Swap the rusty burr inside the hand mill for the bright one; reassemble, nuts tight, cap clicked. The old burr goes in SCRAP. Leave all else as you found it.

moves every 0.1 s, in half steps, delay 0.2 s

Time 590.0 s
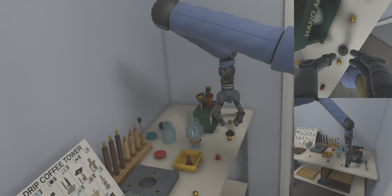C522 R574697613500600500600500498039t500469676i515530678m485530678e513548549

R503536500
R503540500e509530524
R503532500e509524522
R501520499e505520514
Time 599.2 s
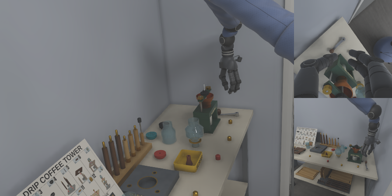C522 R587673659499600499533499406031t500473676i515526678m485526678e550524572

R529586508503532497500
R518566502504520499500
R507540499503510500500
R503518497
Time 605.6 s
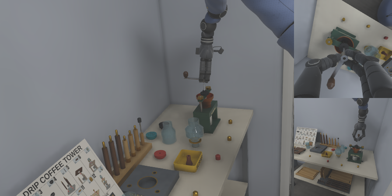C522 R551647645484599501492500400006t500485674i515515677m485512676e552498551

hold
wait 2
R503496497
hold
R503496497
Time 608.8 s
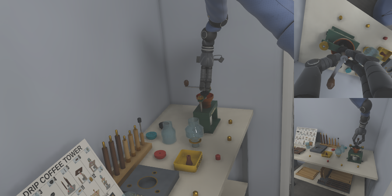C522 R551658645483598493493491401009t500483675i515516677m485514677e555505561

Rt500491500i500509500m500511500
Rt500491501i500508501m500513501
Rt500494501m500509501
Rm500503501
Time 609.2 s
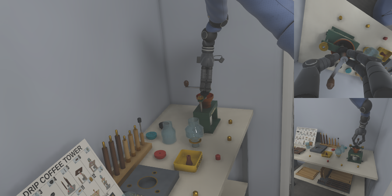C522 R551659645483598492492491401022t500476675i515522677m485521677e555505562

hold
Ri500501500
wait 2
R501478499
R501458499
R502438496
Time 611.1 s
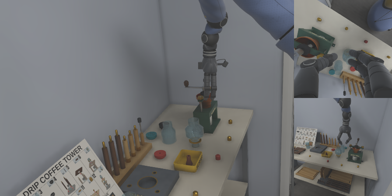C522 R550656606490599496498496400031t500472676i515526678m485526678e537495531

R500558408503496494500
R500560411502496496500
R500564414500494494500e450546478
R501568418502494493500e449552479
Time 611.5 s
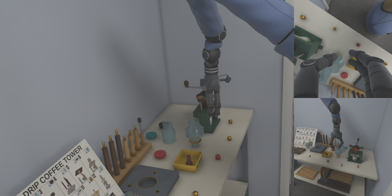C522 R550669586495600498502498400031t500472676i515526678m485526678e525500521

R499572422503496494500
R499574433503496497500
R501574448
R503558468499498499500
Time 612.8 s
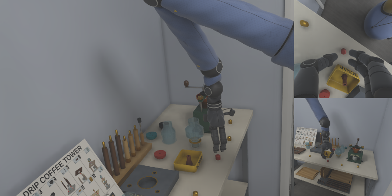C522 R549697563500600500506500400031t500473676i515526678m485526678e506523516

R501528499
R501542501
R501546501
R503538500e489540524
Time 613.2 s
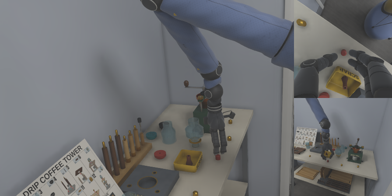C522 R549702564500600500506500400031t500473676i515526678m485526678e505526518

R503524497e494528517
R502510496e497516508
Re498508504
hold
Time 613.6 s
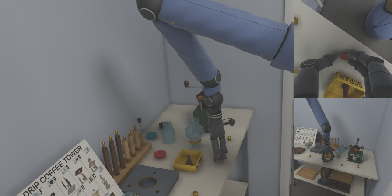C522 R549709564500600500506500400031t500473676i515526678m485526678e503534522

Rt500503501i500496500m500496500
Rt500511501i500488500m500488500
Rt500511500i500488500m500488500
Rt500502499i500498499m500498499
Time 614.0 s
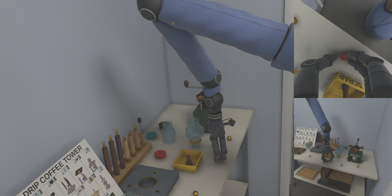C522 R549709564500600500506500400028t500474677i515525678m485525678e503534522

Rt500505498i500496499m500496499
Rt500506497i500496498m500496498
Rt500507498
Rt500505499i500496499m500496499
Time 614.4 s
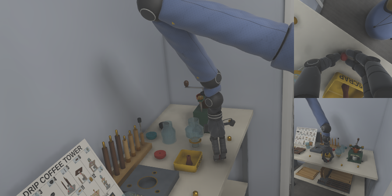C522 R549709564500600500506500400013t500482676i515517678m485517678e503534522

hold
hold
hold
R501480499
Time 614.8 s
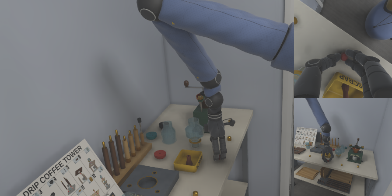C522 R549709564500600500506500400011t500483676i515516678m485516678e503534522

R501458499
R501436499
R503422500e522436474
R502412517500502500500e532428479
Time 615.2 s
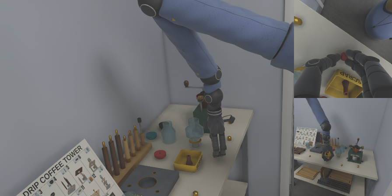C522 R549704564500600500506500400011t500483676i515516678m485516678e504531520

R501408537500504500500e537428488
R502412558499504499500e540438499
R502418571499504499500e541448509
R504424578500506500500e539458516
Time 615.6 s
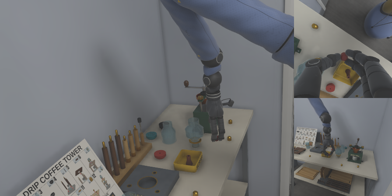C522 R549685570500600500505500400011t500483676i515516678m485516678e511515515

R503426581500506500500e536464521
R503428584501506499500e536470527
R503432586501508499500
R505434588500508500500
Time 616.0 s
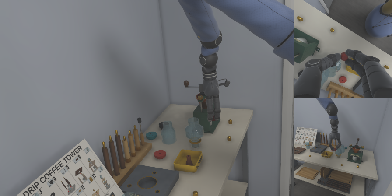C522 R550669587500600499501499400011t500483676i515516678m485516678e520504517

R503438589500508500500
R504440591501508501500e538488544
R504442594503506500500e540492550
R504444594503506500500e540496553
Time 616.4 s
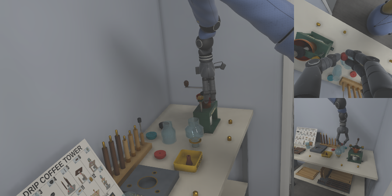C522 R550656606500600499495499400011t500483676i515516678m485516678e528498523

R503450595500506500500e538502560
R503454598500506500500e540508564
R504462596503504500500e539514567
R505482582503504500500e531522564
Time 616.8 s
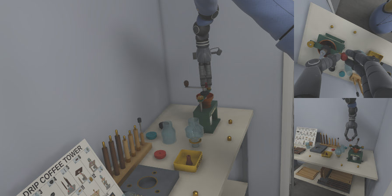C522 R550645627500600499490499400011t500483676i515516678m485516678e537496533

R503498562
R501514534501502501500
R502522511
R504520499
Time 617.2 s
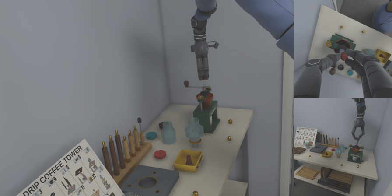C522 R551642644501600499488499401011t500483676i515516678m485516678e543498544

R502512496
R502506496
hold
hold
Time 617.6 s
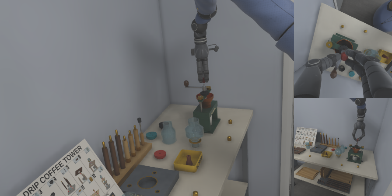C522 R551647645500600500487500401011t500483676i515516678m485516678e543501547

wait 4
R500502497
R502508496
R503512497
R503514497
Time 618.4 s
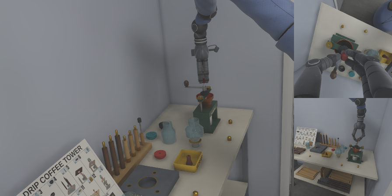C522 R551648645500600500487500401011t500483676i515516678m485516678e543502547

R503514497
R503512497
hold
hold
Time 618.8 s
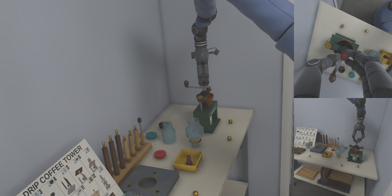C522 R551651645500600500487500401011t500483676i515516678m485516678e542504549

R502498496
hold
hold
R501506499t500508497i500494498m500494498
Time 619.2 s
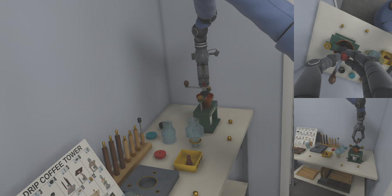C522 R551652644500600500487500401011t500483676i515516678m485516678e542504549

R503516497t500519491i500486494m500486494
R503522497t500529484i500477489m500477490
R503526497t500532482i500474488m500476489
R502530496i500475489m500476489
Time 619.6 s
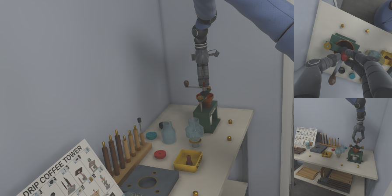C522 R551654645500600500487500401008t500484675i515515677m485514677e541505550

R502536496
hold
R502532496
hold
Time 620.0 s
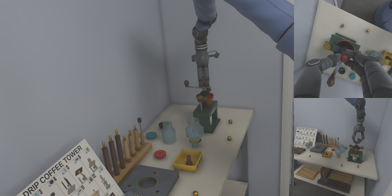C522 R551655645500600500487500401005t500485674i515513675m485513675e541507551

hold
R502516496t500526486i500480492m500481492
R502504496t500521490i500484495m500485495
R502498496t500516493i500488497m500489497
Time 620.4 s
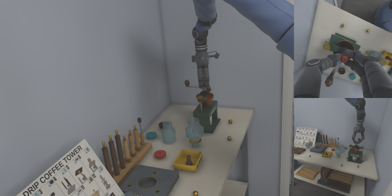C522 R551655645500600500487500401005t500485674i515513675m485513675e541507551

R502492496t500511496i500492498m500493498
R502486496t500506498i500496499m500496499
R502484496t500505498i500497499m500497499
R502484496t500501500i500500501m500501500
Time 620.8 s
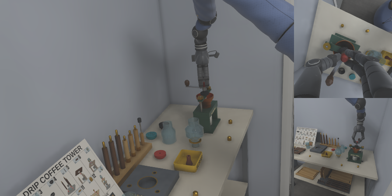C522 R551654645500600499487499401007t500484675i515514676m485514677e541506550

Rt500501500
Rt500501500i500499500
R502492496
hold
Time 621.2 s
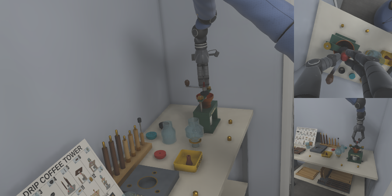C522 R551653645500600500487500401011t500482677i515516678m485516678e541505549

hold
Rt500501499i500499499
Rt500499500i500500501m500499500
Rt500498500i500502500m500502500
Rt500497500i500503500m500503500
Rt500496500i500504500m500505500
Rt500493500i500508500m500508500
Rt500493500i500508500
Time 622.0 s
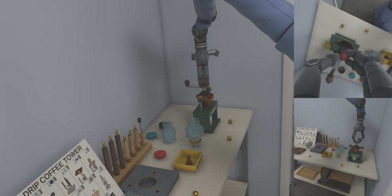C522 R551653644500600500487500401016t500480677i515518678m485517677e541505549

Rm500505501
Rt500498500
Ri500501500
R503488497t500493500i500507500m500508500
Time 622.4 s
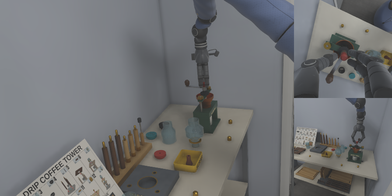C522 R551653645500600500487500401031t500472677i515526678m485525678e541505549

R503476497t500486500i500514500m500515500
R501456499
R500436497
R500426497e522470488
